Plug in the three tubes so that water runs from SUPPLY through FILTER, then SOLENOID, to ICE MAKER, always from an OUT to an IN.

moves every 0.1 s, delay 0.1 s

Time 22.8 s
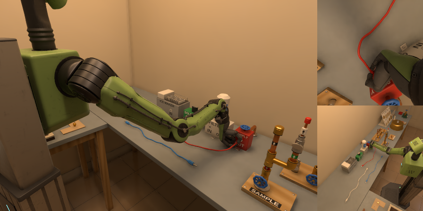C523 R598630433581544462468588535000t518535606i519556608m507543574r490540566e515589398

Rt502517490i504483488m500500498r500500497
Rt504526480i507474478m500500497
Rt505530476i508472475m500500497r500500497
Rt504528478i507474477m500500497r500500497
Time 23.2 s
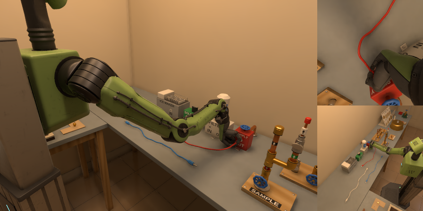C523 R598630433581544462468588535000t519538604i519554606m507543571r490540564e515589398

R500500501t503524483i506477482m500500497r500500497
R501500502t502520487i505479486m500500497r500500497
Rt502522486i505478485m500500497r500500497
R501499502t503525482i506475481m500500497
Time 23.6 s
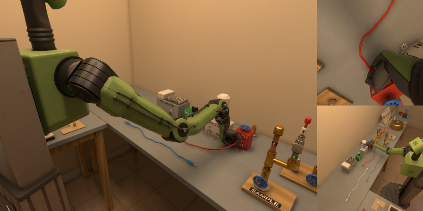C523 R598630432581544462468588535000t519539604i519554606m507543568r490540560e515588399

Rt504527479i507473478m500500497r500501497
Rt504528477i507472476m500500497
R502499502m500501498
R504499502m500501498r499501499
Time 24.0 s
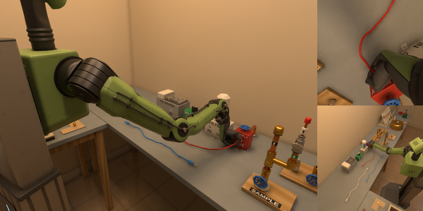C523 R599630432581544462468588535000t519539603i519554605m507544564r490541557e515588399

R506498504t504528478i507472477m500501499
R508497506501500500500i507472478r500502499
R508497508t503527480
R508497508501499500500i506472480
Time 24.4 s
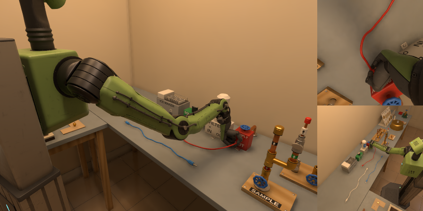C523 R600630433581545462467588535000t520540602i519554604m507545563r490543556e516586401

R507498508501500500500
hold
R506497507i506472479
hold
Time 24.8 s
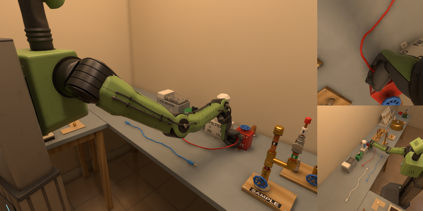C523 R600630433581546463466587535000t520540602i520554604m507545563r490543555e517585402

hold
R505497507
hold
R503497504
R500497502500501499500
R498497500500502499500
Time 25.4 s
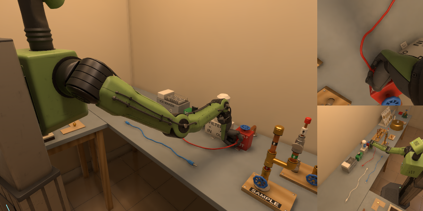C523 R600630433581545463467588535000t520540603i520554605m507545563r490543555e516586401

R497497499500502499500
R497497499
Rt504527478i507472477
R498498500t504528477i507471476
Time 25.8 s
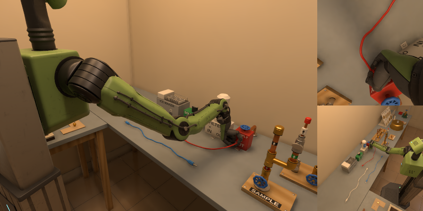C523 R600630433581544462468588535000t519540604i519554606m507545563r490543555e516587400

R498498499500501500500
hold
Rt503525480i506473479r500499501
Rt501514492i503485491m500499504r500499502
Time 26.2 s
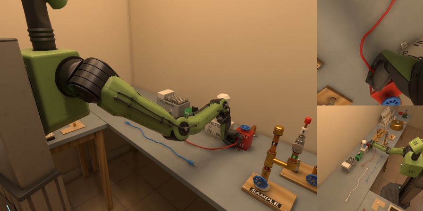C523 R600630433581544462468588535000t519540604i519555606m507545563r490543555e516587399

Rt499496501i500504500m500498508r500499505
Rt498487504i498513502m500500507r500498509
Rt499485504i498514501m499500506r500498509
Rt499488503i498511501m499501505r500499505
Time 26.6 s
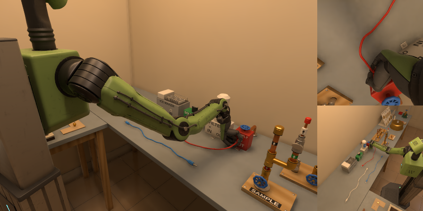C523 R599629432581544461468588535005t518532606i518562607m507543570r490541563e516587399

R499500501t499496499i499503500
Rt500501498
hold
R499499500i500499500
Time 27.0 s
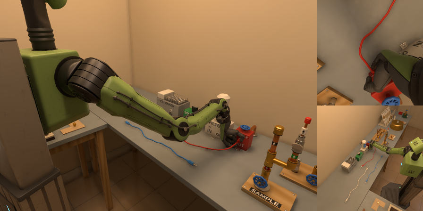C523 R599629432581544461468588535015t517526606i517568608m506544574r490541566e516588399

R497498501
R494496502
R491493501500500499500
R488487497500500497500
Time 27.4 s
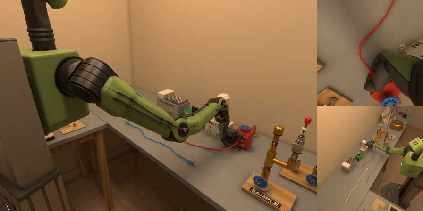C523 R597628433581544461469588535014t517526606i517568608m506544574r490541566e515589398

R487482492500500495500
R488478486499500494500
R491478483499500493500
R494481483499500493500
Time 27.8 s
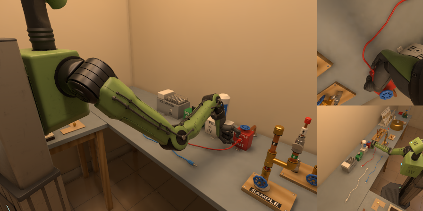C523 R592620429584538461475590534014t517526606i517568608m506544574r490541566e513593392

R497486487499500495500
R498493493
hold
hold
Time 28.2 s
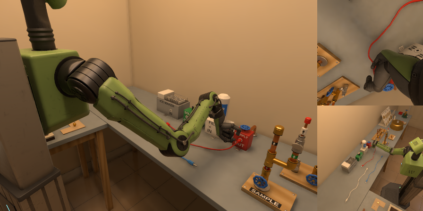C523 R591615425586533461480592533014t517526606i517568608m506544574r490541566e513594385

hold
R498499497505506498500
R496497495509512496500
R493497492511515495500
R491499490511515495500
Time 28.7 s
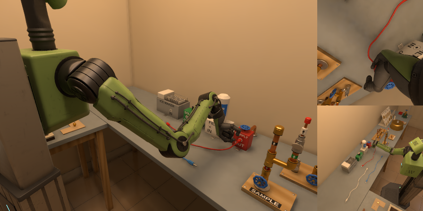C523 R590614423583533455488590543014t517526606i517568608m506544574r490541566e513595382

R489501488510514495500
R488500486510514494500
R486501485511514494500
R485502484511514494500
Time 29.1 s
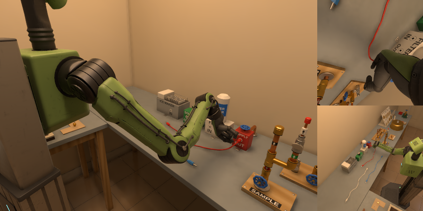C523 R585615418576534444503583555014t517526606i517568608m506544574r490541566e512596377

R485502483511514494500
R485503483511514494500
R485503482511514494500
R484503482510514495500
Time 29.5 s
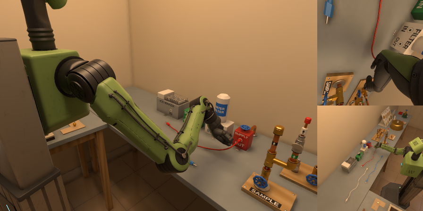C523 R578616410566538435525571566014t517526606i517568608m506544574r490541566e510597364

R486503483508515497500
R487503485506516500500
R487503485505516499500
R485504484506515497500
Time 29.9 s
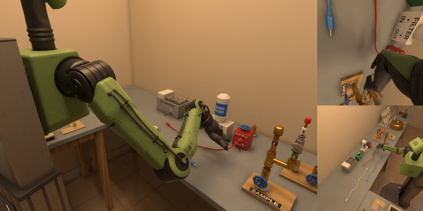C523 R571618403552543426542562566014t517526606i517568608m506544574r490541566e510596359

R484504482508514495500
R483504481510514493500
R482504481510514492500
R482505481511513492500
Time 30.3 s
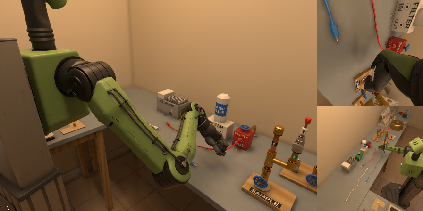C523 R564619395540549423560549563014t517526606i517568608m506544574r490541566e509593349

R482505481511513492500
R483506481511513492500
R483506481512512492500
R483506482512511492500
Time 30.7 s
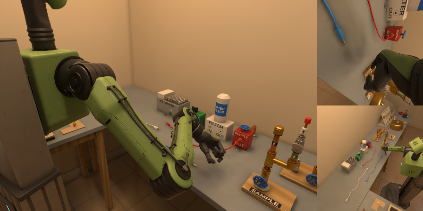C523 R556622387532557425576532557014t517526606i517568608m506544574r490541566e508587337

R484506483513511493500
R485507485513511493500
R488507487514511494500
R491507490513510495500
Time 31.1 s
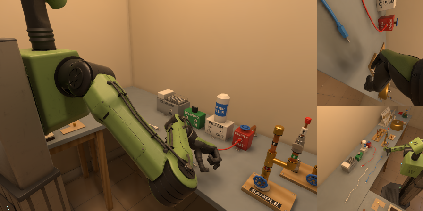C523 R549625381528567432587513548014t517526606i517568608m506544574r490541566e508578328

R495505495509507497500
hold
hold
hold
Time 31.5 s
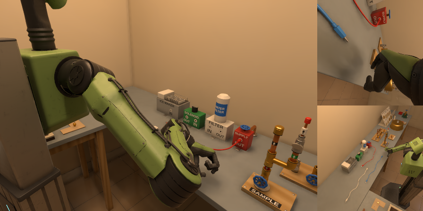C523 R548627379526573437591504542014t517526606i517568608m506544574r490541566e509576326

B500500501
B497500510
B493500527
B489500546
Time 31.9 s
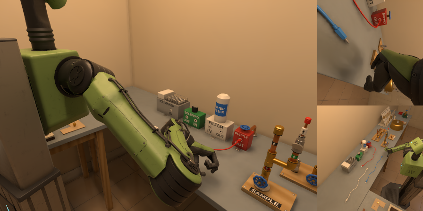C523 R547627382527573438589505545014t517526606i517568608m506544574r490541566e510576328

B486499559
R500499501 B484499564
R500499501500499500500 B485499561
B487499551
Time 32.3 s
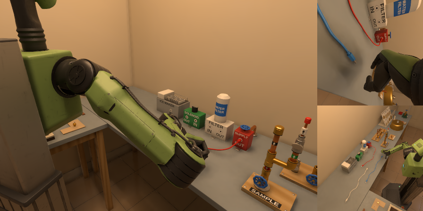C523 R542627402538573444580505560014t517526606i517568608m506544574r490541566e515576342

B491500537
B495500518
R500501499
R500501499500501500500
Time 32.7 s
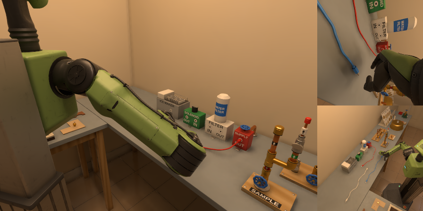C523 R539627409543573447575505566014t517526606i517568608m506544574r490541566e516576347

R500500499
hold
hold
R498509502500499503500
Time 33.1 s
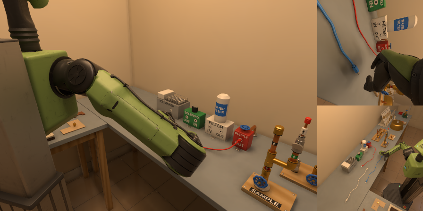C523 R539627408542573446576504565014t517526606i517568608m506544574r490541566e516576347

R496518504500497505500
R495524504501497507500
R496525504501498506500
R497521503501499505500
